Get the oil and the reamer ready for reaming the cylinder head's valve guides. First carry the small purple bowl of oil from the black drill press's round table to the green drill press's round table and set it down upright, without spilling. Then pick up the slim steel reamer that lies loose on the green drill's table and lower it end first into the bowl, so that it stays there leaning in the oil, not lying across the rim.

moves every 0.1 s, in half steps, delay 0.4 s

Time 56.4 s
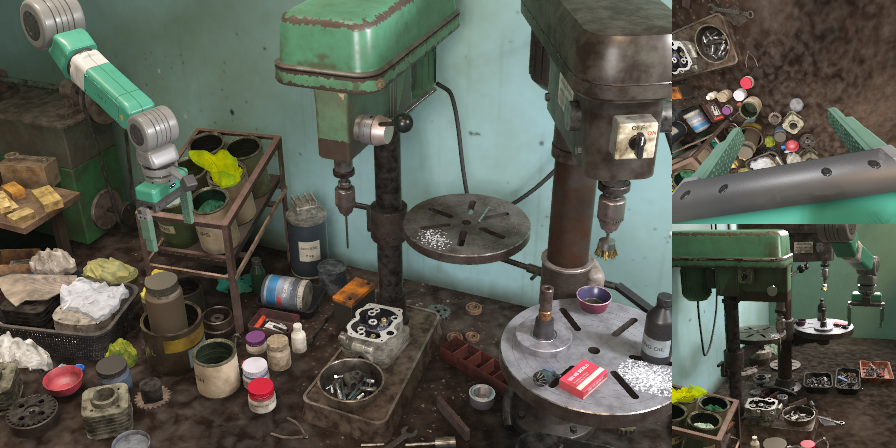C530 R405714621500600500454500411110e350616676

hold
R500504500
R500510500e500510500
R500520500e499522501
R500532500e499536501
R499544501e500542500
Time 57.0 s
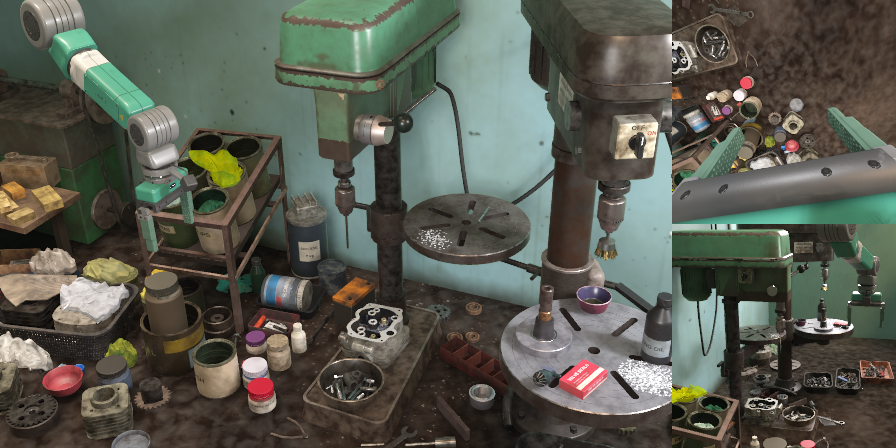C530 R405714621500600500454500411110e350616675

R500552500e503544497
R500556500e504544496
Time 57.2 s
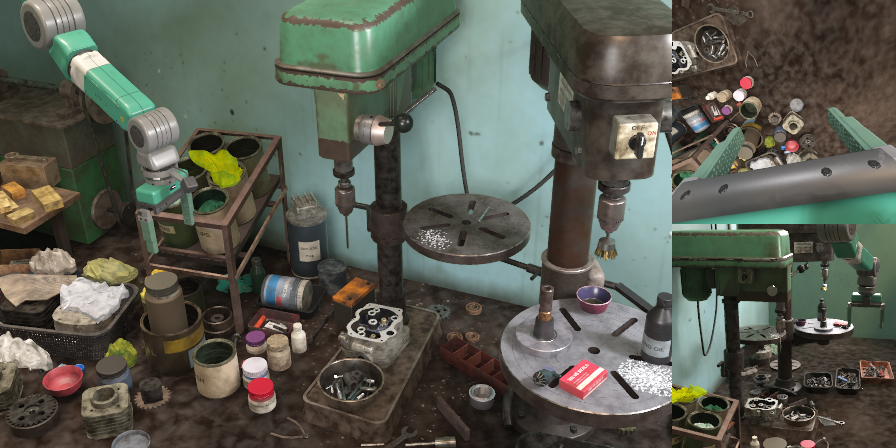C530 R405716621500600500454500411110e350618675

R501552499e503544497
R500546500e500546500
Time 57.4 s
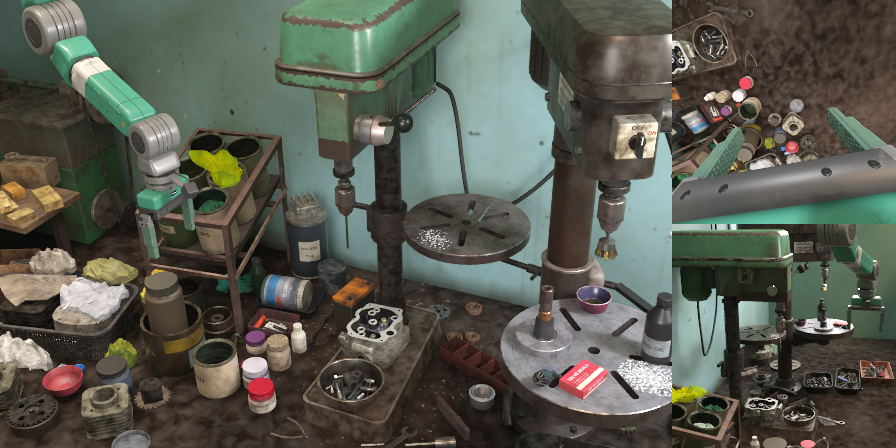C530 R405720621500600500454500411110e350622675

R500544500e499546501
R500546500e500546500
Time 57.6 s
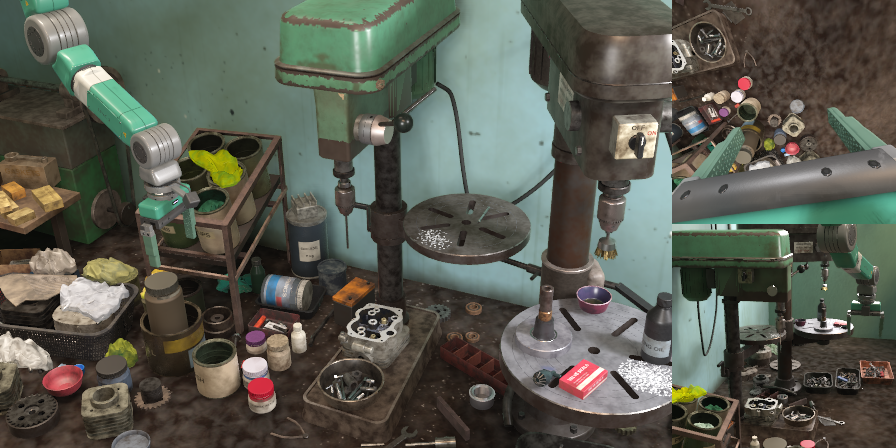C530 R405726621500600500454500411110e350626675

R500544500e500546500
R500544500e500544500
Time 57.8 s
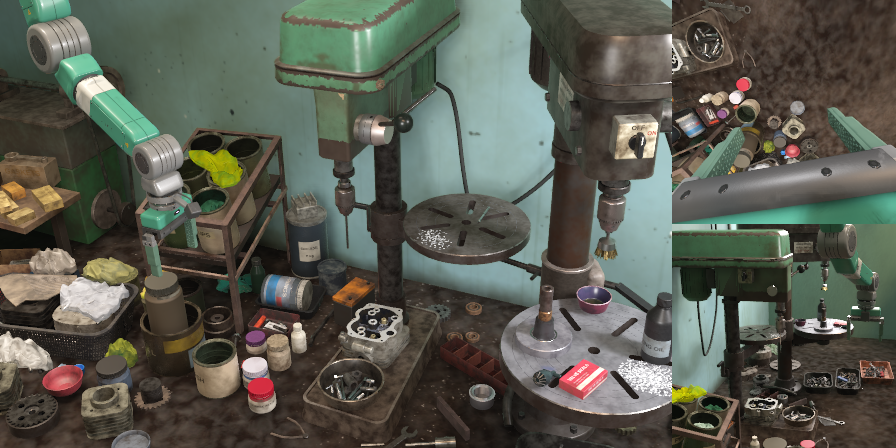C530 R405731621500600500454500411110e351631675

R500542500e499544501
R500544500e500544500
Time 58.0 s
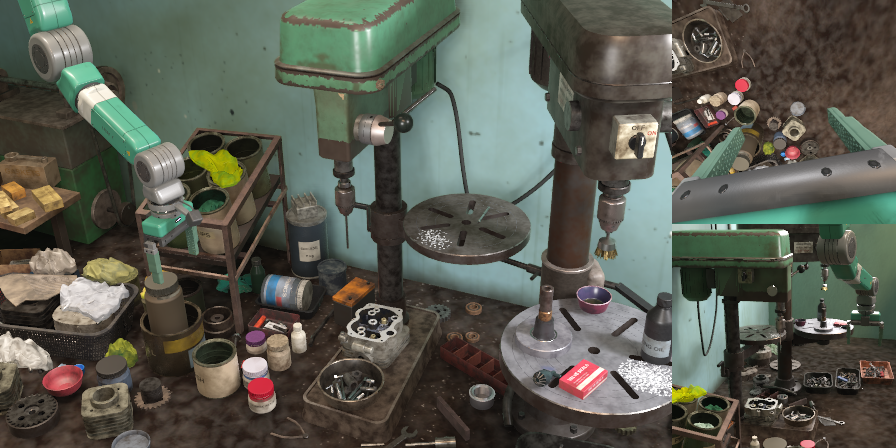C530 R405735621500600500454500411110e350635675

R500542500e500544500
R500544500e500542500
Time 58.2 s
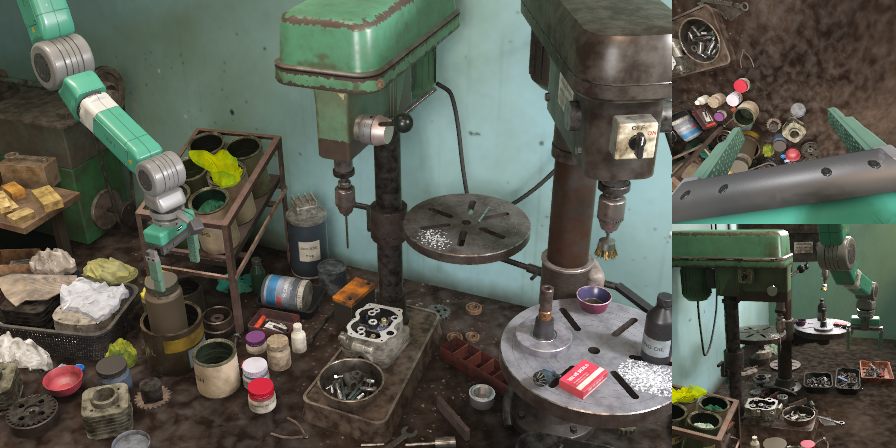C530 R405740621500600500454500411110e350640675

R500542500e500544500
R500542500e500544500
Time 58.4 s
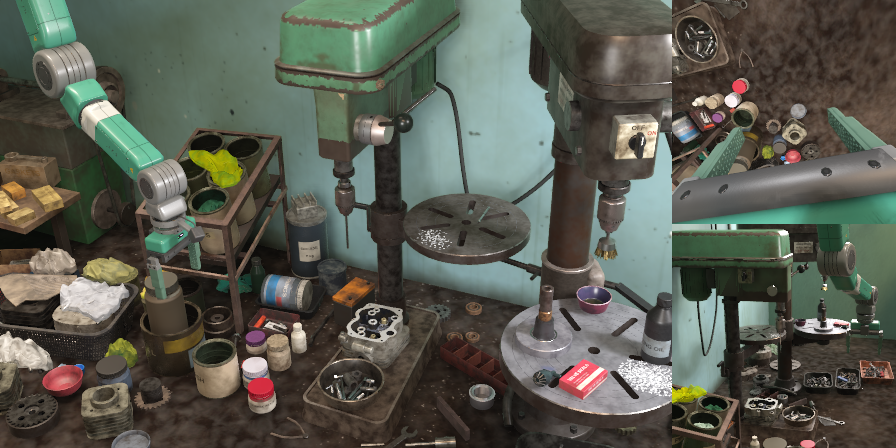C530 R405744621500600500454500411110e350644675

R500542500e500544500
R500546500e500544500
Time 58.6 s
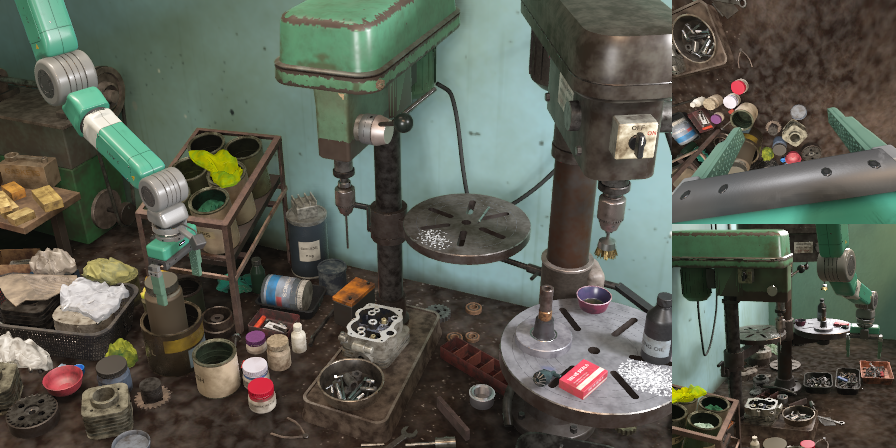C530 R405748621500600500454500411110e350649675

R500544500e500546500
R500542500e499546501
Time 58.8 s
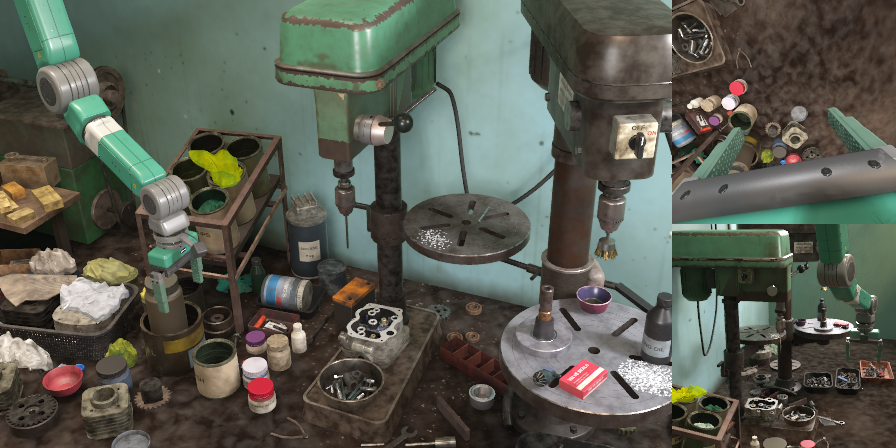C530 R405752621500600500454500411110e350653675

R500544500e500546500
R500542500e499546501
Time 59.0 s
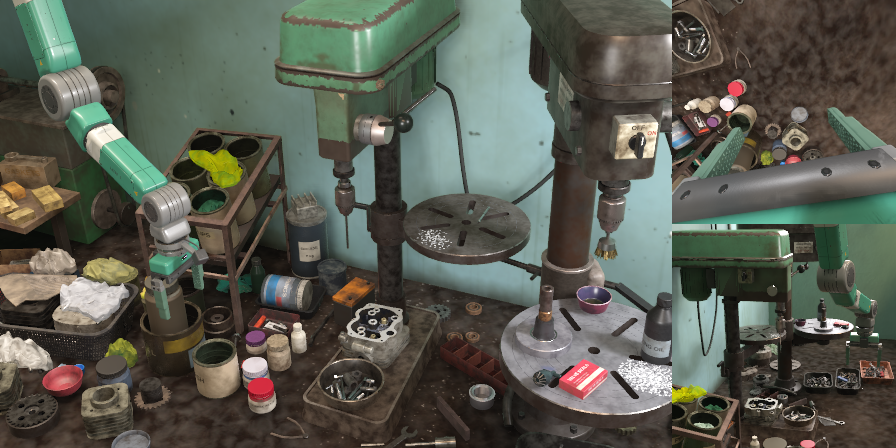C530 R405757621500600500454500411110e350657675

R500536500e496546504
R500524500e494538506
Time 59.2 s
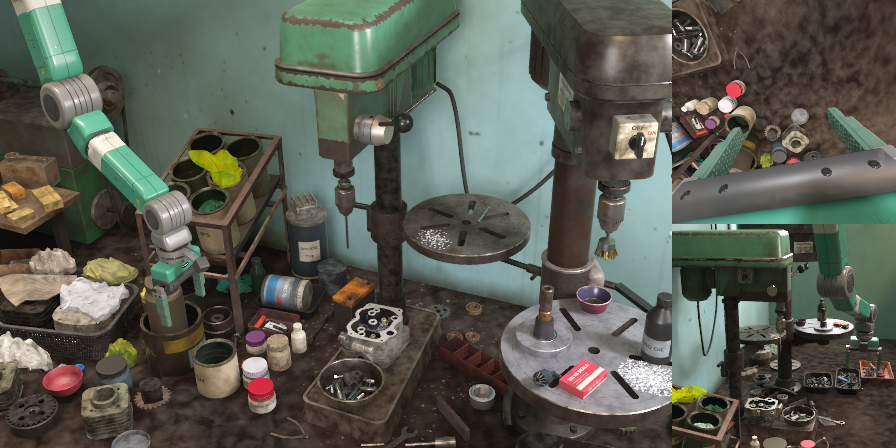C530 R405761621500600500454500411110e350662675

hold
hold
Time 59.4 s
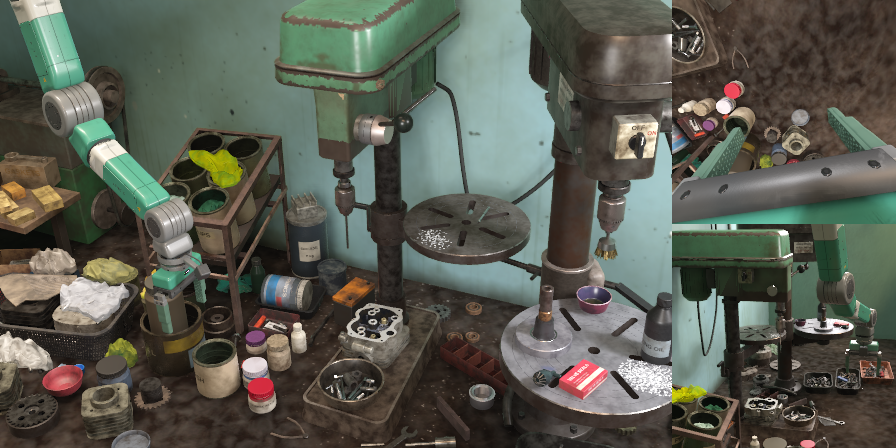C530 R405766621500600500454500411110e350666675

hold
R500502500
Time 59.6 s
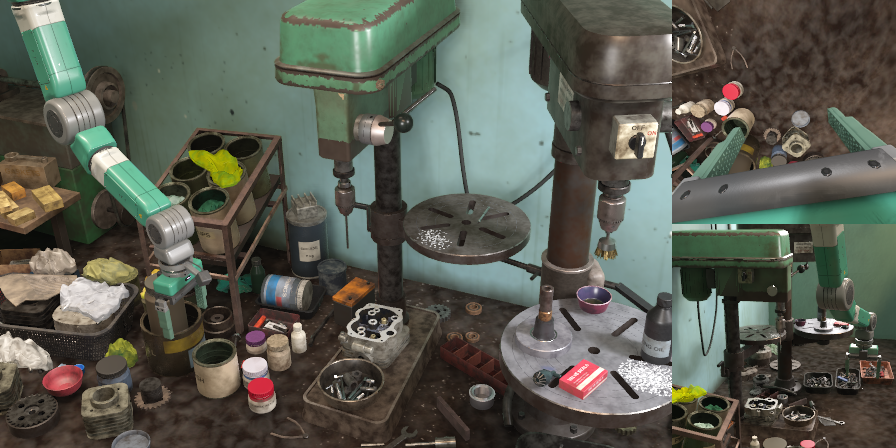C530 R405769621500600500454500411110e350671676

hold
hold
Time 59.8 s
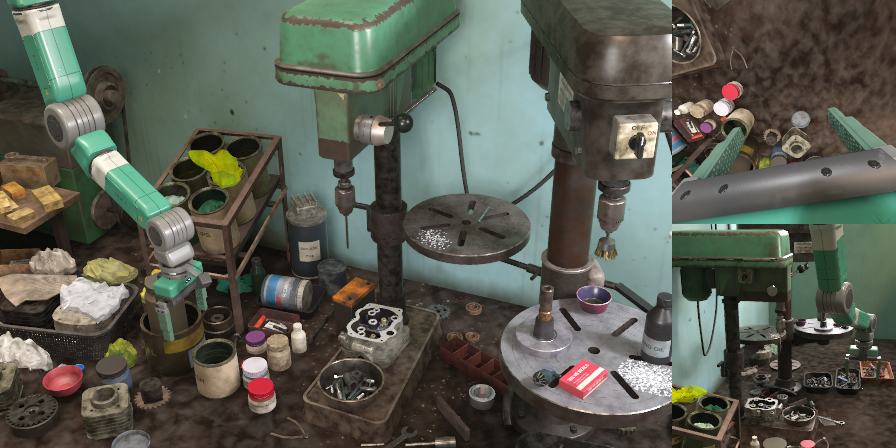C530 R405768621500600500454500411110e350671676

R493498507
R486494517499500499500
R473490535
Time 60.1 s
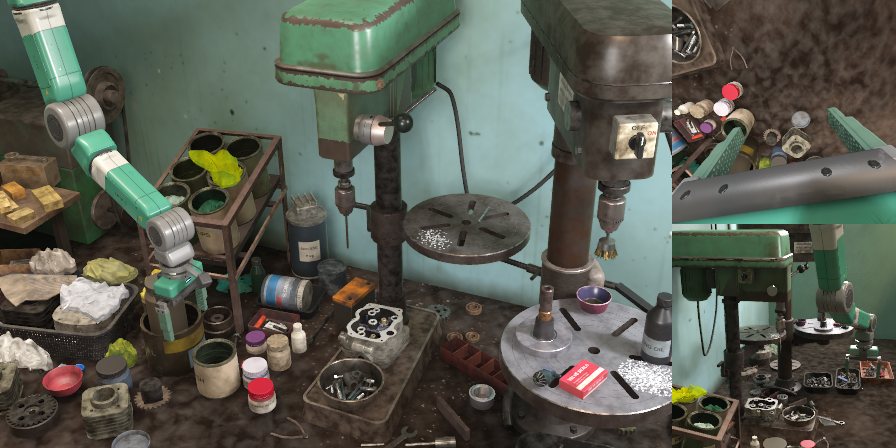C530 R405769621500600500454500411110e350671676

R462484549498500496483
R450480561497500494500
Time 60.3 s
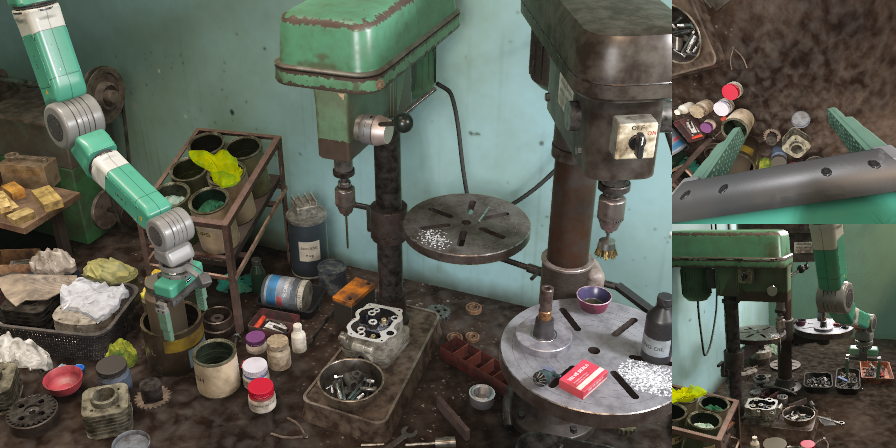C530 R405768621500600500454500411110e349671676

R441476571497500494500
R437474578497500494500
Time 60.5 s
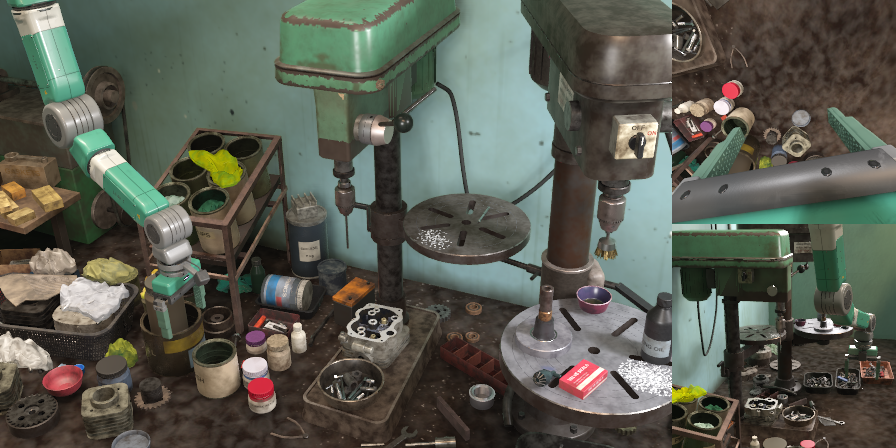C530 R402767624501600499454500411110e346673680

R435472582497500494500
R435472582497500494500
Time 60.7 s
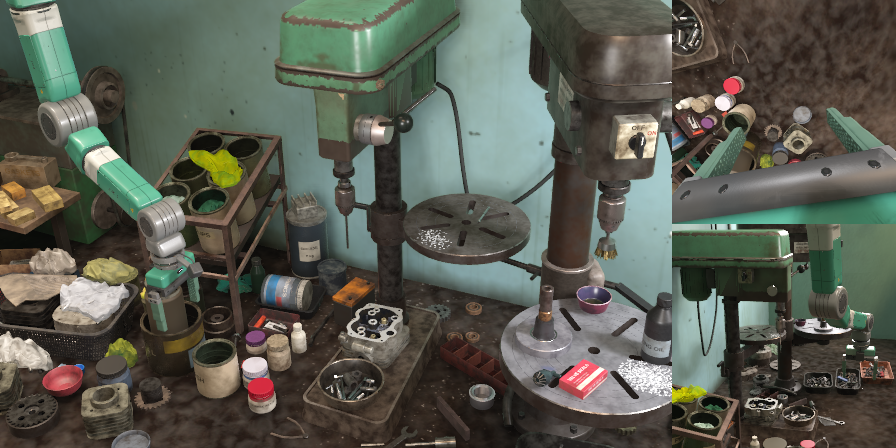C530 R398765630503600499454500411093e340674688

R435470582497500494500
R435472579497500494500
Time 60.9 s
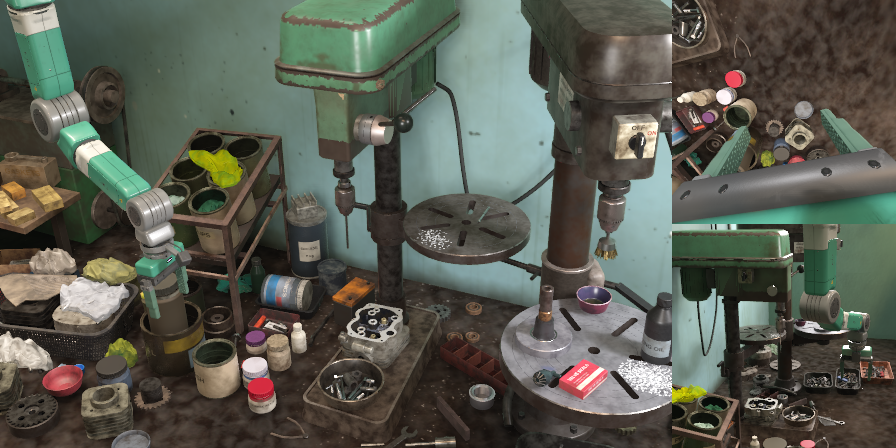C530 R391762637505600498454500411093e333674697

R440474575497500494500
R445476569497500494500
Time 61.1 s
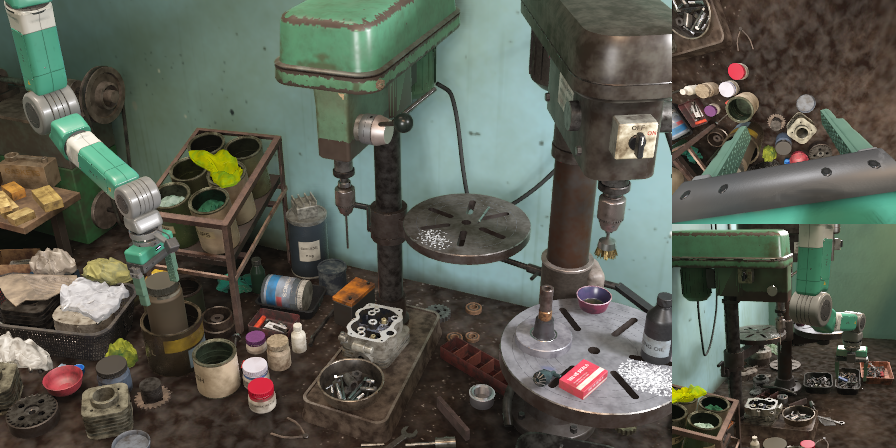C530 R383759648507600496454500411093e325673707

R456480558498500496500
R468486542498500496500
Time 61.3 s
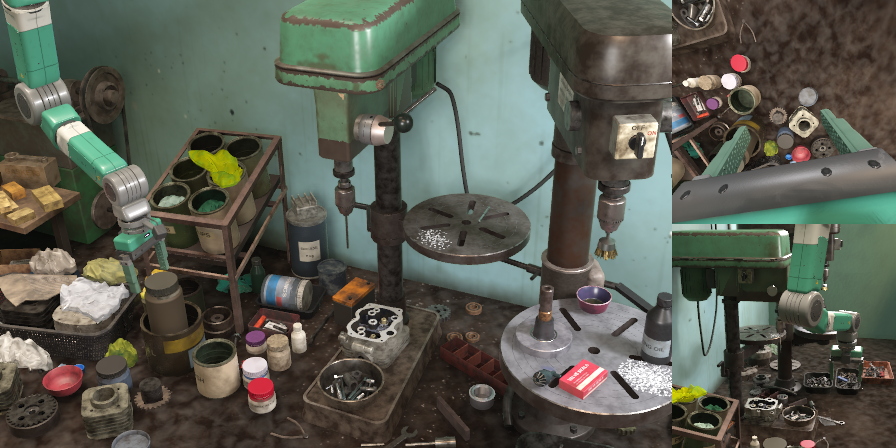C530 R379756653509600495454500411093e318670716

R479492525
R489496512
